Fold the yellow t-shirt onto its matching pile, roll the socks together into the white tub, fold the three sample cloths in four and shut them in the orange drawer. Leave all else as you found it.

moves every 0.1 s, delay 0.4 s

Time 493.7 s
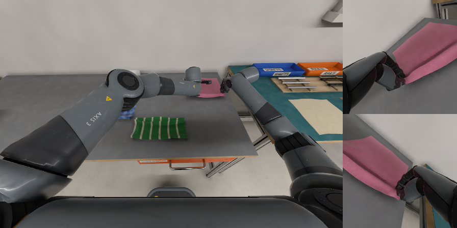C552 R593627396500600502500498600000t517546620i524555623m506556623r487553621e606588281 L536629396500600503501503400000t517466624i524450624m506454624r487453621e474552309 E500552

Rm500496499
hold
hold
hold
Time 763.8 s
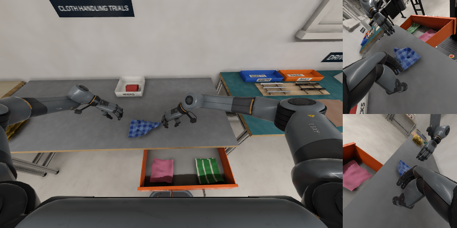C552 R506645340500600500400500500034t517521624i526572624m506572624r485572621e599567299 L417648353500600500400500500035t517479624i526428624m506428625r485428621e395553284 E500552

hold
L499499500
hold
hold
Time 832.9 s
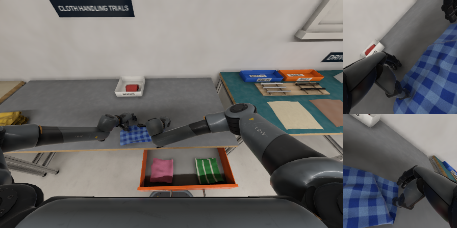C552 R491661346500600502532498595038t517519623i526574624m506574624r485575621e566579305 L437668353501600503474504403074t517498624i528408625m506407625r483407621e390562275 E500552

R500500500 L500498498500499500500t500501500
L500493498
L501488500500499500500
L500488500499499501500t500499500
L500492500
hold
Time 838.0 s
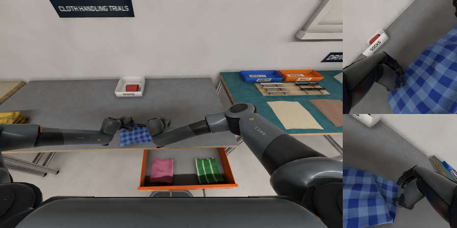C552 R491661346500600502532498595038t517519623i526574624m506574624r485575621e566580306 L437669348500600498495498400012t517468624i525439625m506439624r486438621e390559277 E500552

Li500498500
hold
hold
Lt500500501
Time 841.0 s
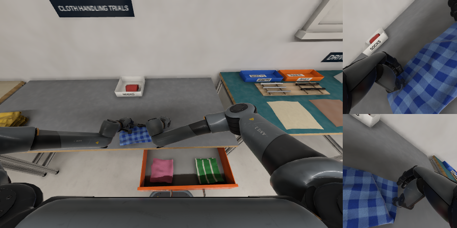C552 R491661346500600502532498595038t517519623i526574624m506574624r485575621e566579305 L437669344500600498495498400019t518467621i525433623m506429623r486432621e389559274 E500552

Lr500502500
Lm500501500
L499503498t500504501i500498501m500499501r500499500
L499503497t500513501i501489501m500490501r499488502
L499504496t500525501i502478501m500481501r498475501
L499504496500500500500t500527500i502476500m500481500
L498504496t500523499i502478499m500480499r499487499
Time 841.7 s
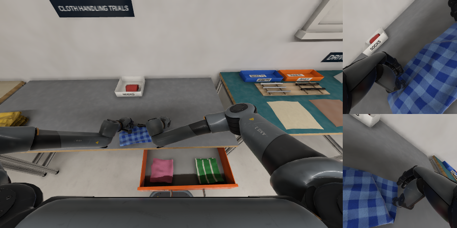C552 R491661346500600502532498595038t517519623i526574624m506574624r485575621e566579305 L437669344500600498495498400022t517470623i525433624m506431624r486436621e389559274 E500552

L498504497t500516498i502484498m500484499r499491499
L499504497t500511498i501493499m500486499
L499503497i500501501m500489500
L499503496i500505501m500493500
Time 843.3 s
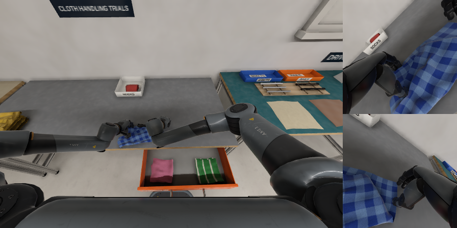C552 R491661346500600502532498595038t517519623i526574624m506574624r485575621e566579305 L437669339500600498495498400066t516492624i527411626m506409624r484411621e387559271 E500552

Li500501500r500502500
Lt501500500i500502500m500503500r500503500
Lr500503500
hold
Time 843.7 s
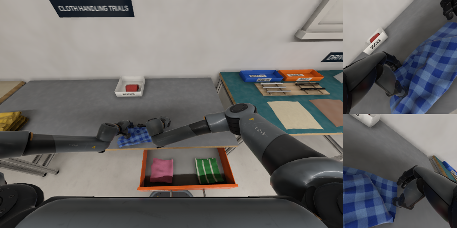C552 R491661346500600502532498595038t517519623i526574624m506574624r485575621e566579305 L437669339500600498495498400064t517491624i527412625m506410624r484415621e387559271 E500552

Lt500499500i500501500m500502500r500502500
hold
R499501501499498500500 L499500499i500501500
R499501502499495500500 L499494499i500502500
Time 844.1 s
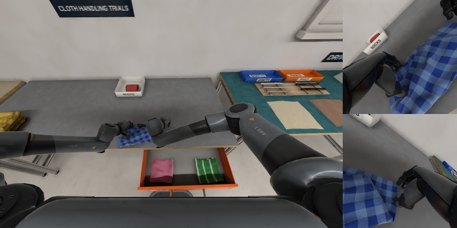C552 R491661346500600502532498595038t517519623i526574624m506574624r485575621e566579305 L437669339500600498495498400062t517491623i527413625m506413624r484418621e387559271 E500552

R499500503499494500500 L500488500m500501500r500501500
R498500503499494500500 L501484500t500499500
R499500502499495500500 L500488499m500501500
Lt500503500i500498500m500498500r499493500
Lt500509500i501492500m500493500r499488500
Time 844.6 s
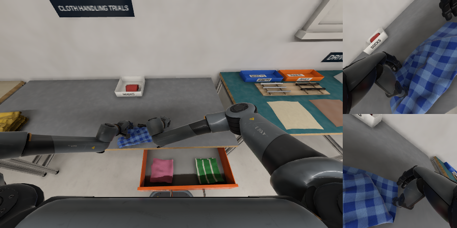C552 R491662346500600501529499596038t517519623i526574624m506574624r485575621e567579305 L437668338500600498495498400060t517491623i527414625m506414624r484420621e387558270 E500552

Lt500510500i501491500m500492500r499487500
hold
Lt500491500i499507500m500507500r501506499
R500501500500498500500 L500500501t500486500i499513500m500512500r501510499
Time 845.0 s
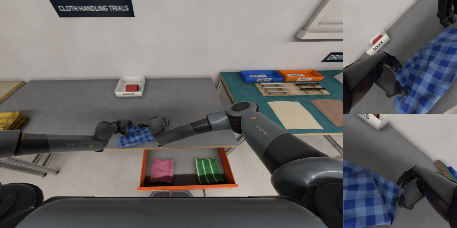C552 R491661347500600500522500597038t517519623i526574624m506574624r485575621e568578306 L437663338500600499495499400059t517491623i527415625m506414624r484419621e386555269 E500552

R499502501500496500500 L500501503t500487500i499512500m500512500r501511500
R499502501500496500500 L500501504t500489500i499512500m500512500r501511500
R499502501500495500500 L500501504501500500500t500499500i500501500m500500501r501507500
R499501501500494501500 L500501504t500502500i500501500m500501500r500501500
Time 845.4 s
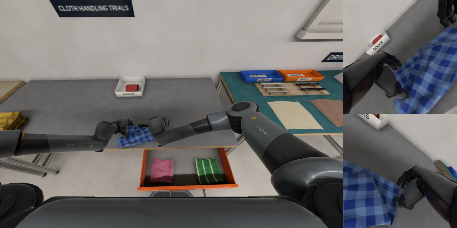C552 R491662347500600500522500597038t517519623i526574624m506574624r485575621e568578305 L437663338500600499495499400073t517498623i528408625m506409624r483408621e386555269 E500552

R499501501500494501500 L500501504t500498500i500504500m500504500r500503500
R499502501500495500500 L500501504i500505500r500504500
R499502501500495500500 L500501504t500495500i500504500
R499502501500496500500 L500501503501499500500t500499500m500501500
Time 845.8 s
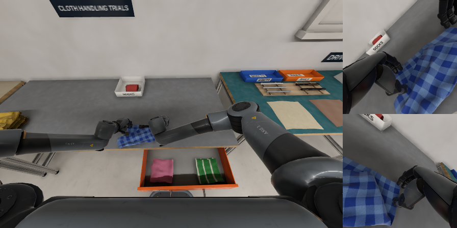C552 R490662347501600500516500599038t517519623i526574624m506574624r485575621e568578305 L437664340500600499495499400044t517483624i526423625m506423625r485423621e386556269 E500552

R500501500500497500500 L500501502t500494499i500504499m500502499
R500500500e500497501 Lt500498500i500501500m500501500
Re499497501 L500500500t500496500i500502500m500501500
Lt500501500i500498500m500499500
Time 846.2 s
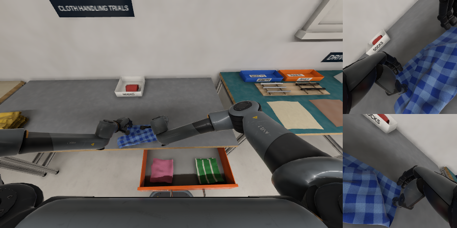C552 R490663348500600500508500600038t517519623i526574624m506574624r485575621e569577306 L436664341500600499495499400039t517482624i526426625m506426625r485426621e387556270 E500552

L500500500t500501500i500499500
hold
hold
R499500500 L498500502
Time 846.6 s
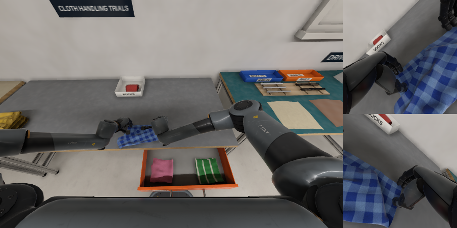C552 R490664348500600500505500600038t517519623i526574624m506574624r485575621e570577306 L437665342500600500496500400034t517478623i526428625m506427624r485427621e387557270 E500552

R499500500501499500500 L496500504
R499501500501498500500 L496501505
R499502499 L496501505501499500500
R499503499 L497502504
R499503500 L497504503
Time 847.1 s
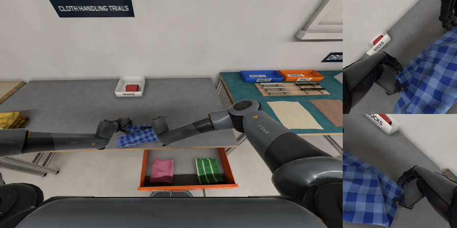C552 R489664348500600500505500600038t517519623i526574624m506574624r485575621e569577306 L436665343500600500496500400035t517479623i526427624m506427624r485427621e387557271 E500552

R499503500 L498505502
R499503499 L499505501
R499503499
R500501500 L500501500
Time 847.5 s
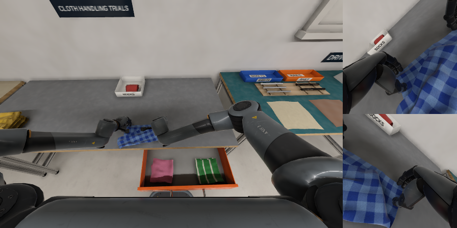C552 R489665348500600501503499600038t517519623i526574624m506574624r485575621e569577306 L434666345500600501497501400035t517479623i526427624m506427624r485427621e387558271 E500552

hold
hold
R500500500
R500502500 L500502500
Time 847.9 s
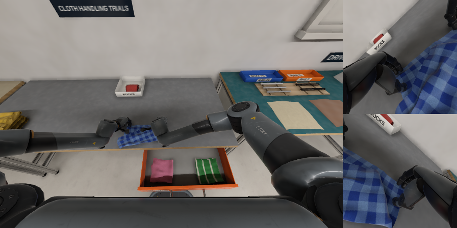C552 R488666348500600501503499600038t517519623i526574624m506574624r485575621e568578305 L434667345500600501497501400035t517479623i526427624m506427624r485427621e388559271 E500552

R500504500 L500505500
R500504500 L500506500
R500502500 L500506500
R500503499 L500507500
R500504500
L499505499
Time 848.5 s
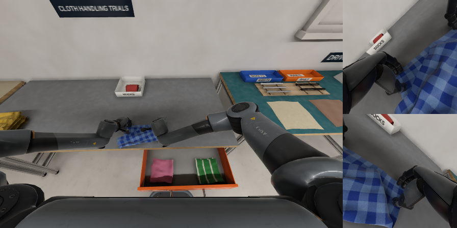C552 R489667348500600501503499600038t517519623i526574624m506574624r485575621e568579305 L434668345500600501497501400035t517479623i526427624m506427624r485427621e388560271 E500552

R500504501500500500500 Lt501500501
Ri500501501 L499504500
hold
R500503500t500500501
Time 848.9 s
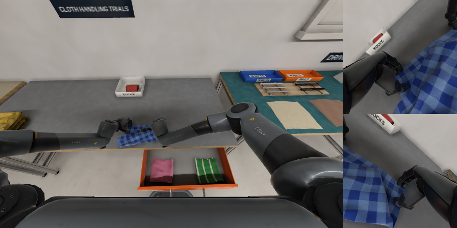C552 R488667348500600501503499600038t517520623i526574624m506574624r485575621e568579306 L434669346500600501497501400036t516480623i526427624m506427624r485427621e388561273 E500552

L499504500
L499503499
R501503501 Lt501501500
Rt501499500i500501500 L500504500
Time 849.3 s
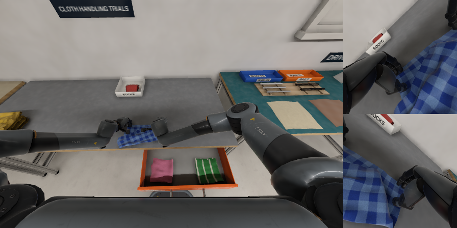C552 R488667348500600501503499600038t517520623i526573625m506574624r485575621e568579306 L434669346500600501497501400036t516479624i526427624m506427624r485427621e388561272 E500552

hold
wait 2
Rt500503500i500496500m500498500r500497500 Lt501498500i500502500m500502500r500503500
Rt500505500i499494500m500496501r500495500 Lt500495500i500504500m500504500r500505500
Rt500505500i499494500r500495500 Li500504500r500505500
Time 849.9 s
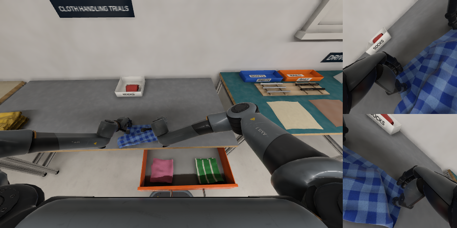C552 R488667348500600501503499600038t517520624i526574625m506574624r485575621e568579306 L434669346500600501497501400036t517479623i526427624m506427624r485427621e388561272 E500552

Rt500505500i499493500m500495500r500494500 Li500504500m500504500r500505500
Rt500505500i499493500m500494500r500494500 Lt501495500i500504500m500504500r500505500
Rt500505500i499493500m500494500r501494500 L499503501t501495500i500504500m500504500r500505500
Rt500505500i499493500m500494500r501494500 Lt501494500i500504500m500504500r500505500
Rt500505500i499493500m500494500r501494500 Lt501494499i500504500m500504500r500505500
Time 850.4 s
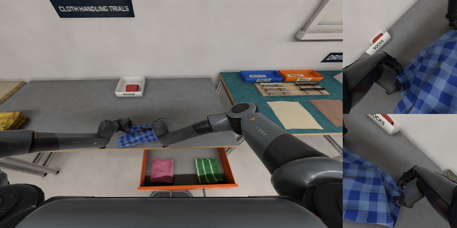C552 R488667348500600501503499600030t517523624i525569625m506571625r485570621e568579306 L434669346500600501496501400031t516478624i526431624m506430624r485432621e388561272 E500552

Rt500505500i499493500m500494500r501494500 Lt500494499i500504500m500504500r500505500
Rt500505500i499493500m500494500r501494500 Lt500494499i500504500m500504500r500505500
Rt500506499i499492499m500494499r501494500 Lt500495500i500505500m500504500r500505500
Rt500506499i499492498m500494499r501494499 L499504500i500505500m500504500r500505500
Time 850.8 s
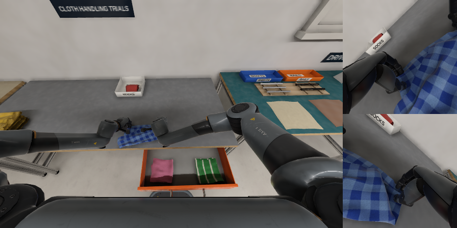C552 R488667348500600501503499600016t517529624i525560625m506563625r486562621e568579306 L434669345500600501496501400023t516475624i525436625m506435624r486438621e388561272 E500552

Rt500505500m500494500r501494499 Lt501495500i500505500m500504500r500505500
Rt500505500m500495500r501494500 L499503500t501494500i500505500m500504500r500505500
Rt501500500i500498500m500494500 Li500505500m500504500r500505500
Rt501505499i500496499m500498499 Lt500494500i499506500m500504500r500505500
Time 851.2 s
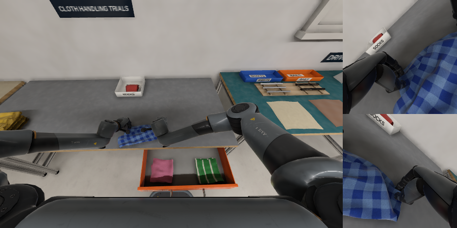C552 R488667348500600501503499600003t517535624i524552625m506556625r487554621e568579305 L434669345500600501496501400014t516471624i525441625m506440624r487444621e388561272 E500552

Rt501512496i499492497m500497498 L499504501t500493499i499506499m500505500
Rt502518494i499490496m500496497 Lt500492499m500505500
Rt502519493i499489495 Lm500505500
Rm500494497 L500504500t501495499i500502499m500501499
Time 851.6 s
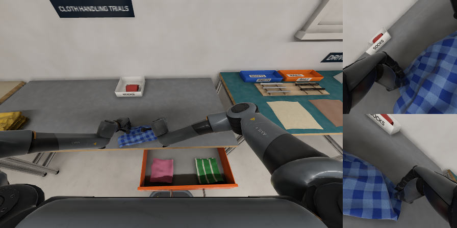C552 R488667348500600501503499600000t516535624i524551625m506551625r487548621e568579306 L434669345500600501496501400005t517468624i524447625m506445624r487450621e388561272 E500552

Lt502489497i500506498m500503498
Lt502483495i499509497m500504498
Rt502518494 Lt503480493i499511495m500506497
L499504499i499511496
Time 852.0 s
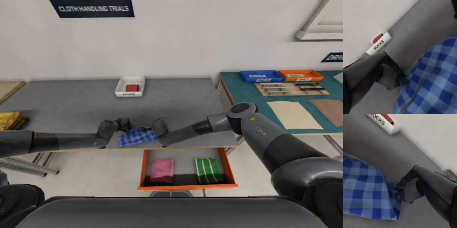C552 R488667348500600501503499600000t516536624i524551625m506552625r487547621e568579306 L434669346500600502497502400001t516466625i524449625m506448625r487453621e388561272 E500552

L499504499
hold
hold
hold
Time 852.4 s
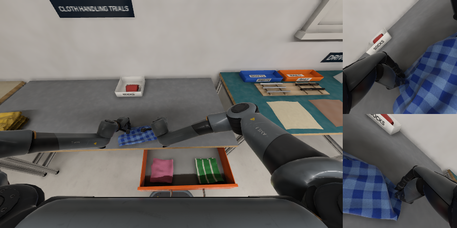C552 R488667348500600501503499600000t516536624i524551625m506552625r487547621e568579306 L434669346500600502497502400000t516464624i524450625m506448625r487453621e388561272 E500552

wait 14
R500498501 L499497500499500500500
R500492501 L500491500
R500486502500499500500 L500488501499499500500m500505498
R500485501 L501486500t503482494
R500486500499499500500 L501486500
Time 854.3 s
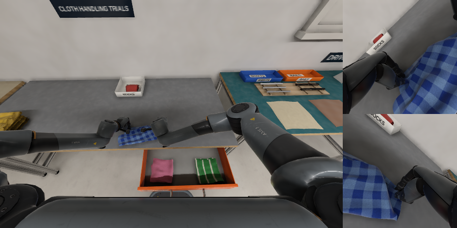C552 R488667348500600501503499600000t516536624i524551625m506553625r487547621e568579306 L434668346500600501497501400000t516464624i524450625m506449625r487453621e388561272 E500552

R501488501 L501487501499500500500
R500488501 L500488502
R499489501 L500490501499499500500m500505498
R500494501 L501494500
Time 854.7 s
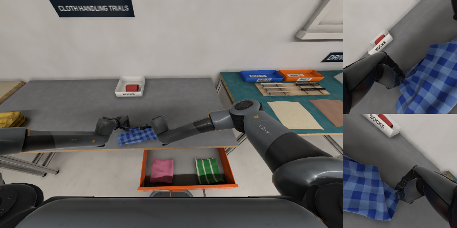C552 R488661348500600501502499600000t516537624i524551625m506553625r487547621e570577306 L434663345500600500498500400000t516460623i524452624m506449624r487453621e387557271 E500552

R501498500
L500499500
hold
hold
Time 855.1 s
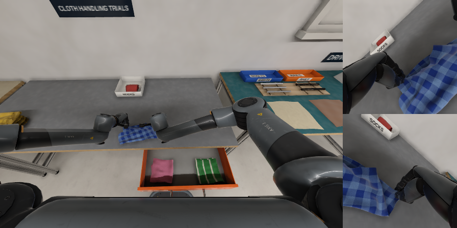C552 R488656348500600500502500600000t516537624i524551625m506553625r487547621e571574307 L434658346500600499498499400000t516460623i524452624m506449625r487453621e386553270 E500552

hold
R500500500500499500500
hold
Ri499489496
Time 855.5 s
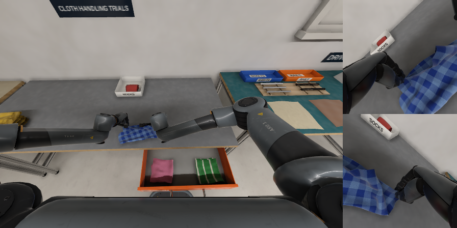C552 R489656348500600500502500600000t516537624i524551625m506554626r487547621e572574307 L434658346500600499498499400000t516460623i524452624m506449625r487453621e386553270 E500552

hold
hold
hold
hold
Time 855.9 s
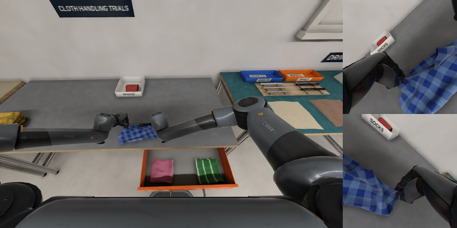C552 R489656348500600500501500600000t515537624i524550625m506554626r487547621e572574307 L434658346500600499498499400000t515460623i524452624m506449625r487453621e386553270 E500552

hold
hold
hold
hold
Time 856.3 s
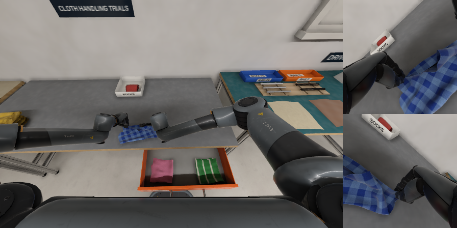C552 R489656348500600500501500600000t515536624i524549625m506553625r487547621e572574307 L434658346500600499498499400000t515460623i524452624m506449625r487453621e386553270 E500552

hold
hold
hold
hold
hold
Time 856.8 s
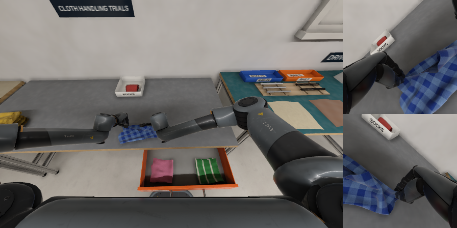C552 R489656348500600500501500600000t515536624i524549625m506553625r487547621e572574307 L434658346500600499498499400000t515460623i524452624m506449625r487453621e386553270 E500552

hold
hold
hold
Lt504486495m500506497
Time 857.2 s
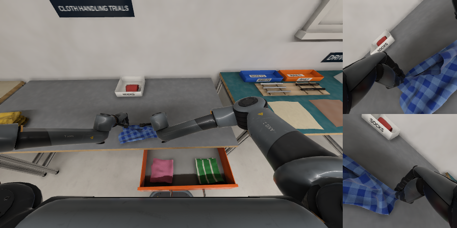C552 R489656348500600500501500600000t515536624i524549625m506553625r487547621e572574307 L434658346500600499498499400000t515460623i524452624m506449625r487453621e386553270 E500552

hold
hold
hold
hold
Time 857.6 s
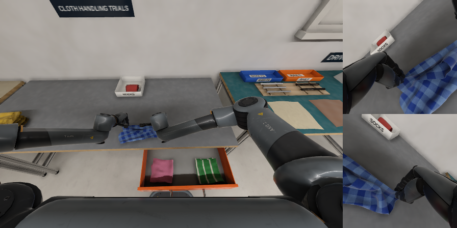C552 R489656348500600500501500600000t515536624i524549625m506553625r487547621e572574307 L434658346500600499498499400000t515459623i524452624m506449625r487453621e386553270 E500552

hold
hold
hold
hold
